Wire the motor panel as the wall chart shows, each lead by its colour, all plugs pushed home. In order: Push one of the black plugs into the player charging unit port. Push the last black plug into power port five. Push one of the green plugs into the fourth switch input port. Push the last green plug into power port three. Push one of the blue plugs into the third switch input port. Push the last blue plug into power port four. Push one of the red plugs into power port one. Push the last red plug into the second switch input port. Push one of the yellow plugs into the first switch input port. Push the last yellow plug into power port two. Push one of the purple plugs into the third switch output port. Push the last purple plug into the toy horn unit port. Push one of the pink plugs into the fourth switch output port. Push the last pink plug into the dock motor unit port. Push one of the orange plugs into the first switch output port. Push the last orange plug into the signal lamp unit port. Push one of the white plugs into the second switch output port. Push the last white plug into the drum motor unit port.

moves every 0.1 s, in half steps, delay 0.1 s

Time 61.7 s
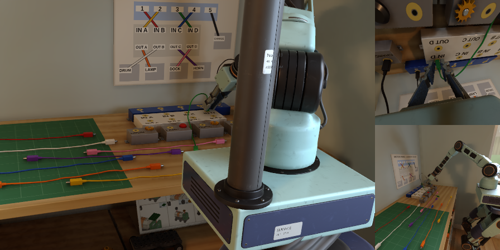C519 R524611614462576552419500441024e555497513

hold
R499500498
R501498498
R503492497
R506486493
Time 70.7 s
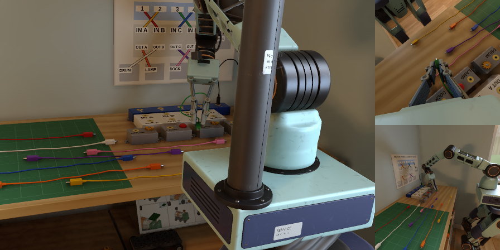C519 R512602557495586448400500509012e510504511

R497460539537498496500
R492472543537498496500
R486488550537498496500
R482500557538498498500e476476468
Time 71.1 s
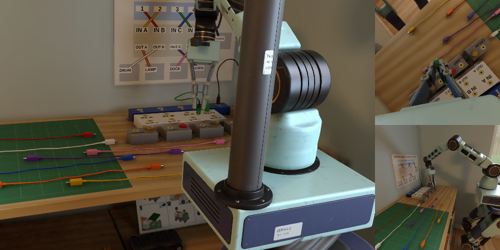C519 R511594565498597474400500507012e508492501

R479508561538498498500e475484472
R477514560536498498500
R479516561538498498500
R479518561538498498500
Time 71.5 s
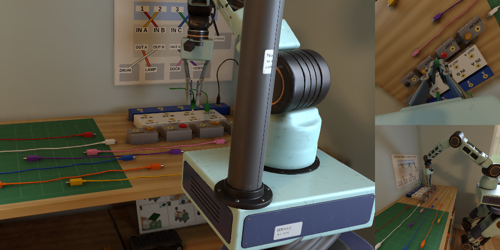C519 R506596579500600501400500506012e503490497

R482520557538496498500
R484524556538496498500
R487522554540494499500
R489520553540494499500
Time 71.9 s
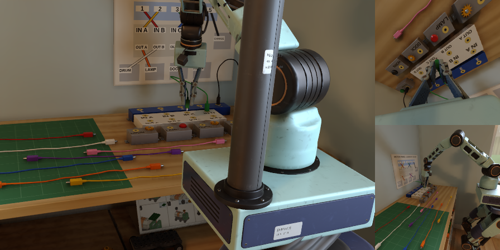C519 R503601591501596529400500503012e500490494

R489516553537492500500
R491512554535490501500
R493510554532490503500
R495506555531490502500
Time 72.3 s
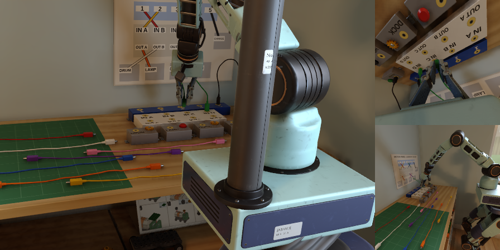C519 R501603603498584554400500496012e504490497

R495506557522490502500
R493506556516492502500
R494508552510494501500
R494508544506496502500
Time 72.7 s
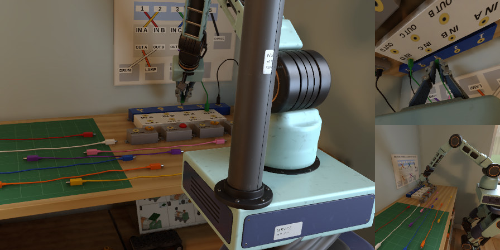C519 R499605615494575566400501490012e511494505

R496506530
R498502520502500501500
R499500512
hold
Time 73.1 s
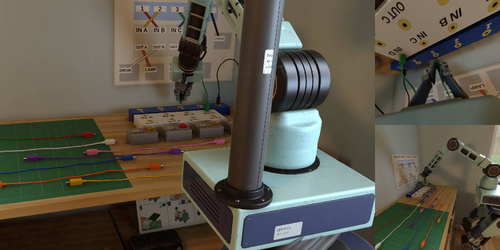C519 R498606622493574567401501489012e511498507

hold
hold
hold
R500502500
R500506500
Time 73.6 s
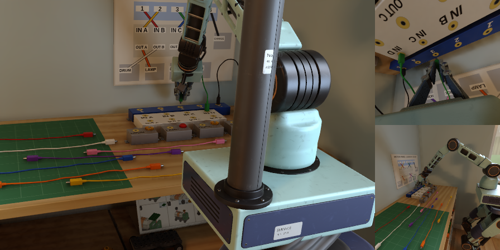C519 R498606622493574567401501489012e511498507

R500512500
R500514500
R500512500
R500510500
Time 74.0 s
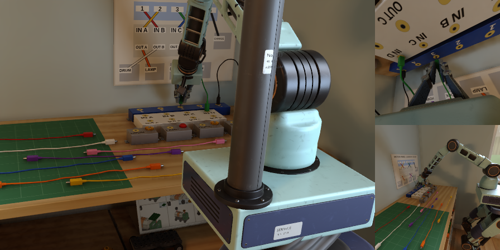C519 R499609622493574567401501489012e512499509

R500512500
R500514500
R500518500
R500522500
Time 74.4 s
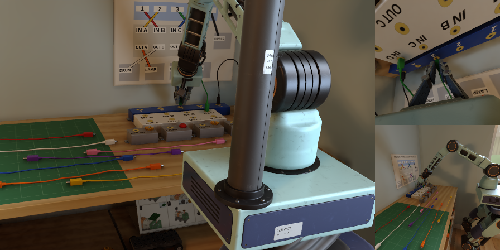C519 R498610622493573568401500489012e512500509

R501526502
R501530502
R501532502
R499528502
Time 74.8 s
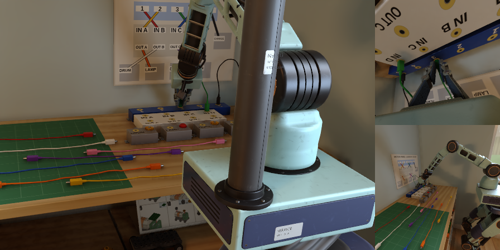C519 R498611622493573568401500489012e513501510

hold
hold
R500516500
R500506500
R500500500
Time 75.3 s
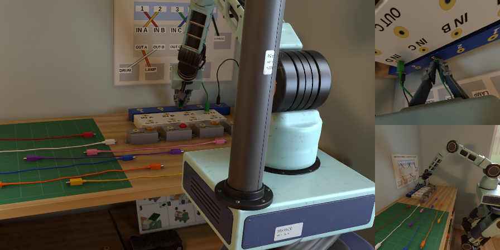C519 R498611622493573568401500489012e513501510

R500498500
R501496498
hold
hold
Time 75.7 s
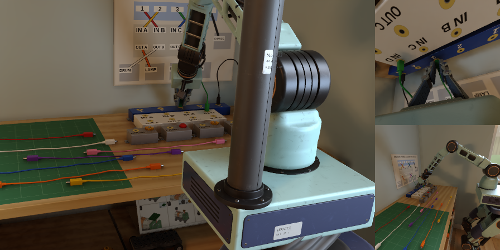C519 R498611622493574567401500489012e512501510

R501498498500500500512
hold
hold
hold
R500500500
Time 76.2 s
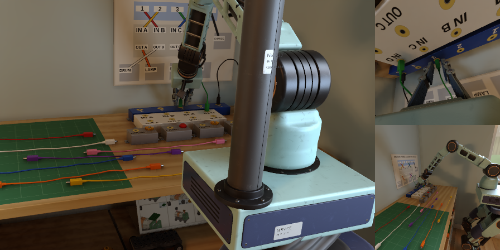C519 R498611622493574567401500489024e512500510

R500498500
R501496498
R500492494
R501482490
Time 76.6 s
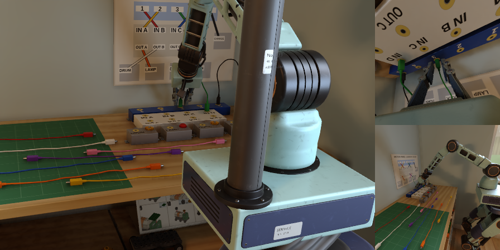C519 R499610621493574567401500489024e512499509

R502472484
R502464478498498501500
R501458475494494500500
R503454474492490498500
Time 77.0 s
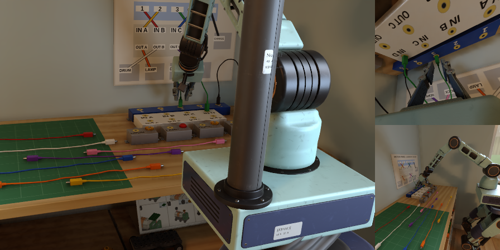C519 R499602617491575566401500487024e514492505

R502454469488484497500
R500456465482480497500
R499464458478476496500
R497474449479474494522e514474481
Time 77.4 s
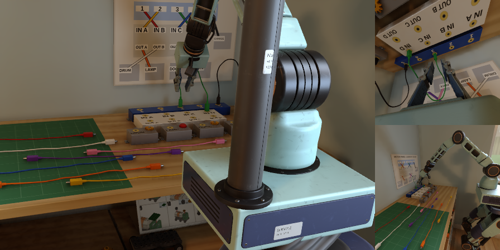C519 R499593609485582555404500473024e519484499

R495486443477472492500
R493492436477472492500
R495498430478472490500
R495502428478472488500
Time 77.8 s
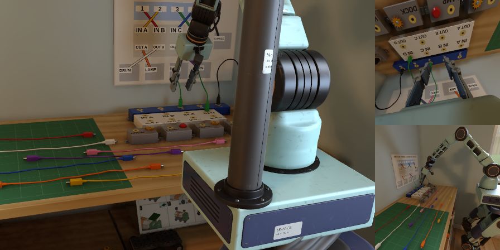C519 R498591595481591537412500453046e521479495

R493502428478472488500
R493502428479472486500
R493502428479470486500
R493502429481472484500
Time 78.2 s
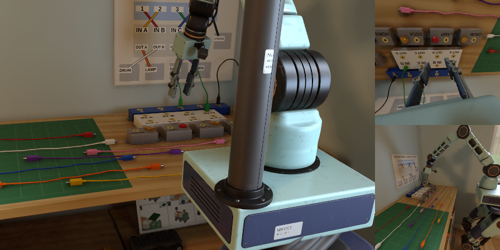C519 R496591579484597519424500435046e520476492

R495502430482472483500
R495502428482472483500
R495502428483472481500
R495500430485472481500
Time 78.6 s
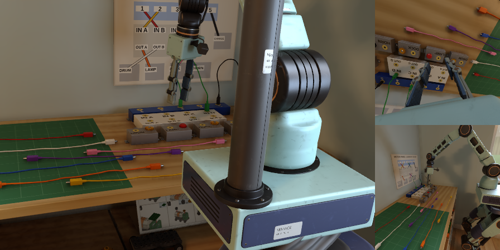C519 R495591563495600504440501420046e517474487

R492502431486472482500
R489502435487472480500
R481502443489472478500
R470504452490472476500
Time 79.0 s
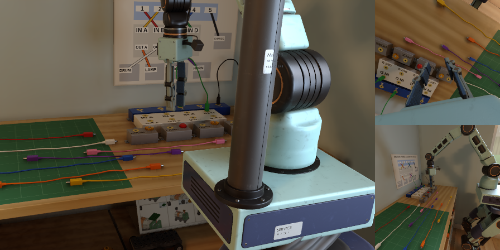C519 R493591549510599496458501409046e512473483

R461506462490472476500
R449506473492472477500
R441508479494472478500
R434510484494472478500e432544498
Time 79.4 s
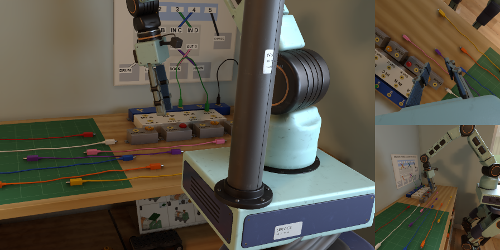C519 R482592542528596495479501402046e501479482

R435510486496474478500
R438512485498472477500
R445514481498472477500
R453520474500472477500
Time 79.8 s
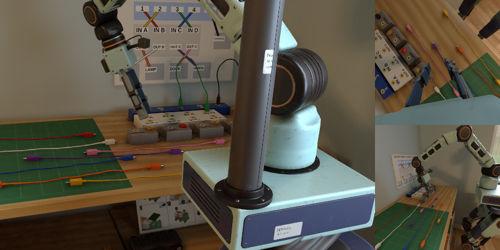C519 R468595539546589500500500400046e487489481

R462524471502472478500
R468526464505472476500
R475530462505472476500
R478532459506472479500
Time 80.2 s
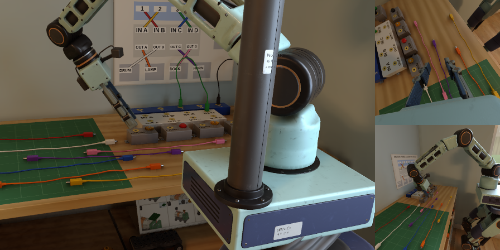C519 R461601531560579513521500402046e476497474

R480530459505474481500
R482528462505480483500
R482528466506484487500
R485520473504488493500
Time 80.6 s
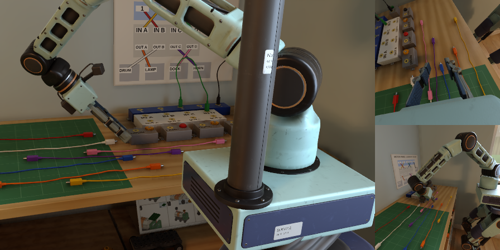C519 R457607523566570527537500407046e468503466

R491514481502492494500
R494508490
R497506495
hold
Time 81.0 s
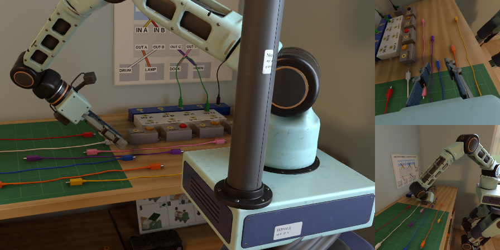C519 R455609520567568530541500409046e466505463

R501500498
hold
R500500500
hold
R502502501500500500481
R501504502
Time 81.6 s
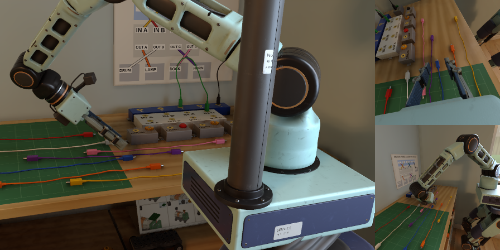C519 R455610520567568530540500409046e466505463

R505512505
R512526510500502500500
R517538513
R515542513500502500500
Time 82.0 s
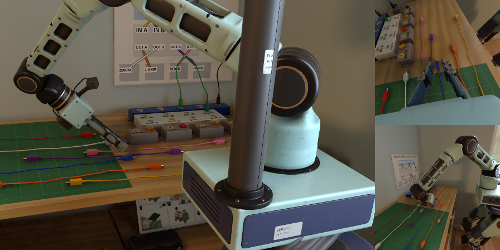C519 R458615522567568529540500408027e465508465

R512538510
R507528506
R504518501
R500510500
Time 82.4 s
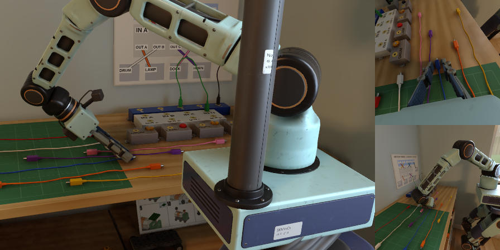C519 R459621523568568529539500408027e464512467

R500510500
R500510500498500501473
hold
hold
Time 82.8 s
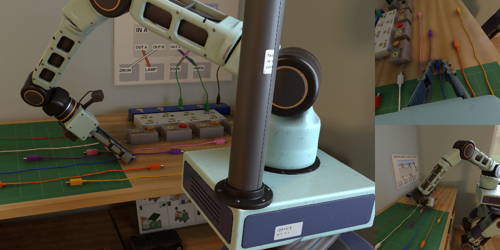C519 R459621523567568529539501408019e464512467

hold
R498508499500500500500
hold
hold
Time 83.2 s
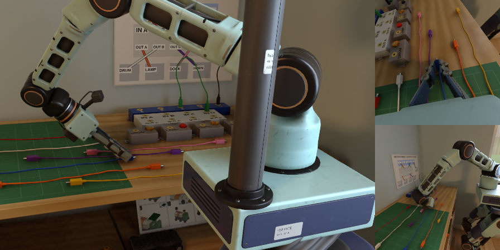C519 R460621523568568529539500408012e464512467

hold
R500506500
R500504500
R500496500
R502486501
R505468504499502502500
